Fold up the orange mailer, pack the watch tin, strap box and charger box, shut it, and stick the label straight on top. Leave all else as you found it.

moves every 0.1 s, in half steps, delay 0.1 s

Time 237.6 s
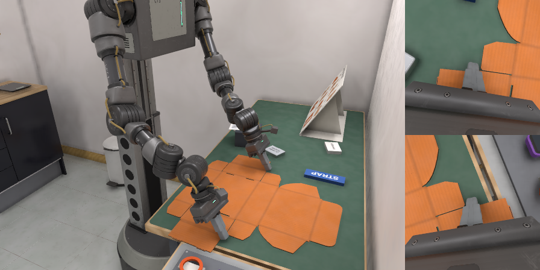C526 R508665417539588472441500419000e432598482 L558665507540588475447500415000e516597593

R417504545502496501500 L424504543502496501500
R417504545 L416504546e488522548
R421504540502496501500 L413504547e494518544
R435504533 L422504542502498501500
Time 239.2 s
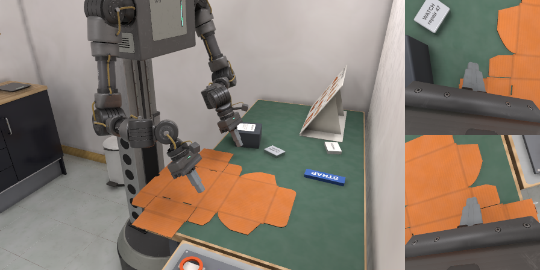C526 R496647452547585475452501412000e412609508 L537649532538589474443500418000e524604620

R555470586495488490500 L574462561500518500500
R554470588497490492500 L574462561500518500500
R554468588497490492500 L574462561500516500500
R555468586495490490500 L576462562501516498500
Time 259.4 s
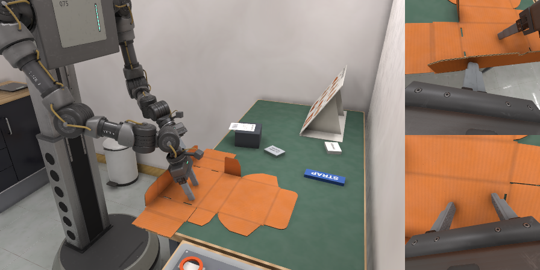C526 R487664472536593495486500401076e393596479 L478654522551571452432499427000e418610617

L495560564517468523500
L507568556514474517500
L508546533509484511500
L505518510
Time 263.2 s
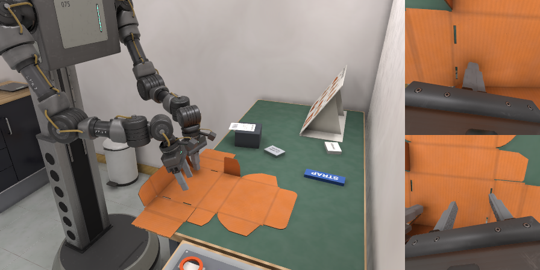C526 R481650468534594495484500401059e386601481 L490661505511599492439500421000e441598574

R409466449497530492460 L543470447481518479540
R404478465498526493470 L535496456485516484540
R396494490498516496500 L523530470491508489540e524486494
R389504510 L511550484495502496531
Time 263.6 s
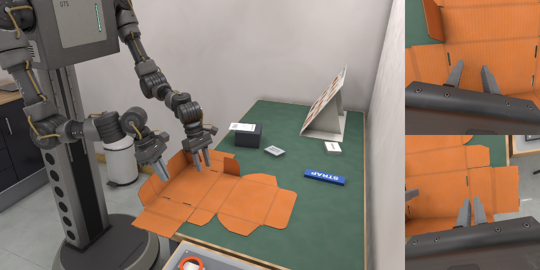C526 R463641458539591486465500406001e368607483 L498656496522595478430500429045e445596574

R385512523 L504546493498500499500
R394514525 L498532496
R432510515 L497530500
R472504505 L499536502
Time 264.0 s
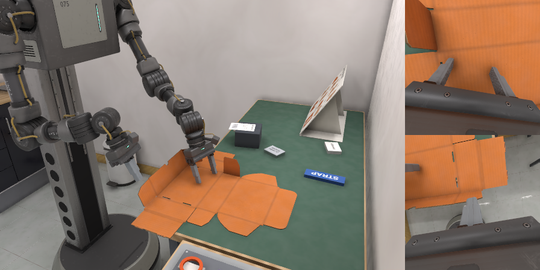C526 R443642461539591484463500407000e347611491 L499664493524594476429500429076e448593571

L497540503
hold
hold
hold
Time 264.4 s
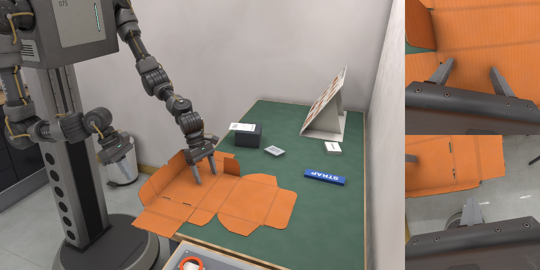C526 R437643463539591484463500407000e344611492 L499664493526593475429500429076e448592571

hold
R507504495
R513526500500500500500
R519562511500500497500
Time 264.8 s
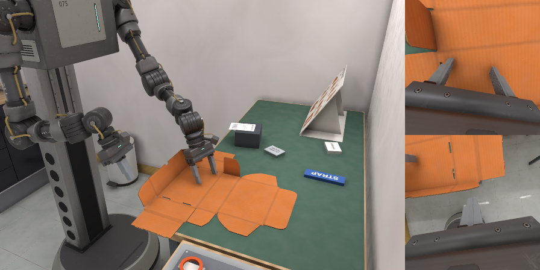C526 R436643463539591484463500407000e344611492 L499664493526593475429500429076e448592570

R525592505
R530604489
R541582474
R548538462
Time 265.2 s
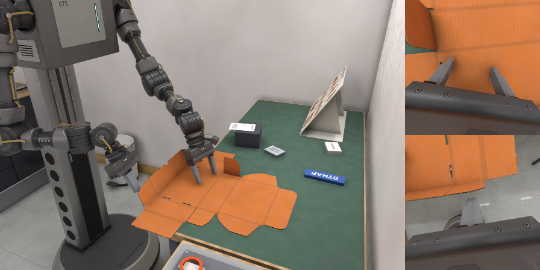C526 R440656464540590483462500407000e342609477 L499664493525593475429500429076e448593571

R555504460
R564490468
R572488483502500504500
R575486501505500510500
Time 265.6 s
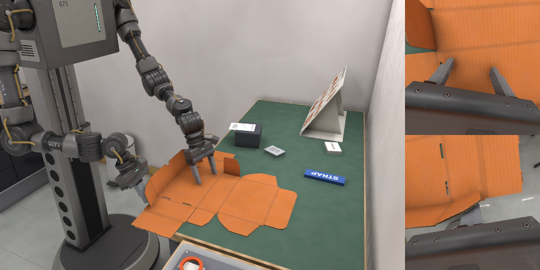C526 R451662457541590484463500407000e353608475 L499664493526593475429500429076e448592570

R569490524507500516500
R559494542509500521500
R543500555509500523500
R525508563509500523500
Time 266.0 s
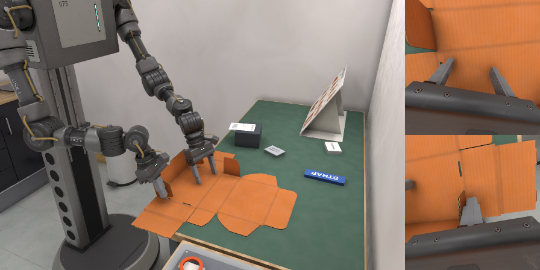C526 R464659462531594488463500407000e371606478 L499664493525593475429500429076e448592571

R508514565509500521500
R493520560508500518500
R489518541505500512500
R494512519
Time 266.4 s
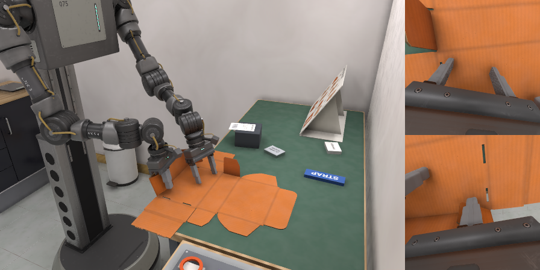C526 R465661475518598493463500407000e379604484 L499664493525593475429500429076e448592570

hold
R504506495502500501500
hold
hold
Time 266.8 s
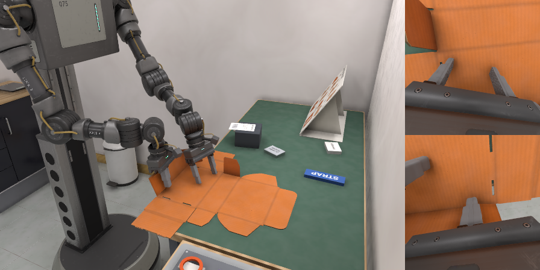C526 R464661478515599494463500407000e379604486 L499664493525593475429500429076e448592570

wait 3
R507504495
R508506494
R511508493
R511508493
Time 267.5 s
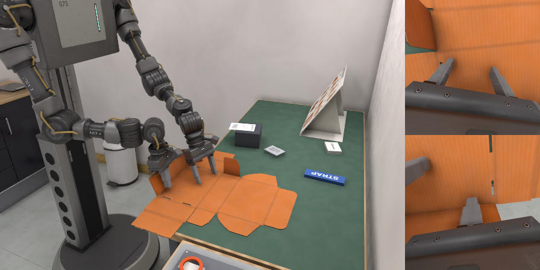C526 R464662478515599494463500407000e380604486 L499664493525593475429500429076e448592570

hold
R504506495
hold
hold
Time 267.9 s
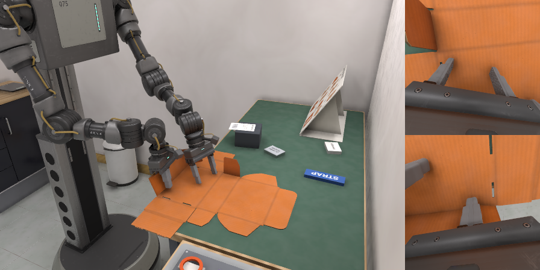C526 R465662478515599494463500407000e380604485 L499664493525593475429500429076e448592570

hold
R534492469
R562476440500498500500
R572462425
R562462427500500497511
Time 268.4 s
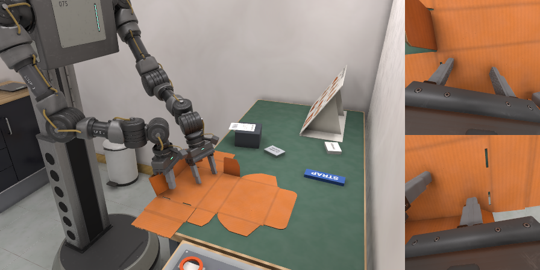C526 R470659472515599494463500407000e386601483 L499664493526593475429500429076e448592570

R556474419496504486500
R548498413494506476523
R545518404492508469500
R545528401490510465514
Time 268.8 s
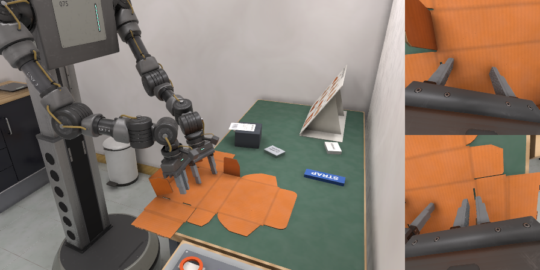C526 R481653456524597491461501408022e394595475 L499664493525593475429500429076e448592570

R542532402492510464500
R540530408492510467500
R528522437494506476500
hold
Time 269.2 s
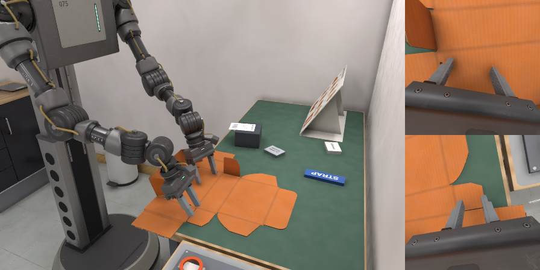C526 R490658437546587483456506410036e393593467 L499664493525593475429500429076e448593571

hold
hold
hold
hold
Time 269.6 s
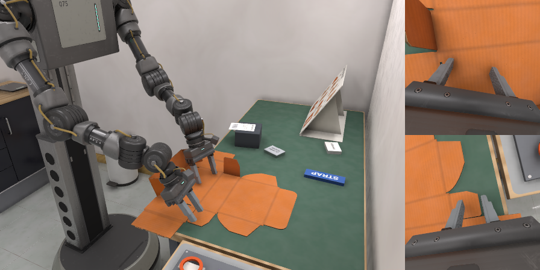C526 R491659434550585482456507411036e393593466 L499664493525593475429500429076e448592570

R505508497
R505510497
hold
hold
hold
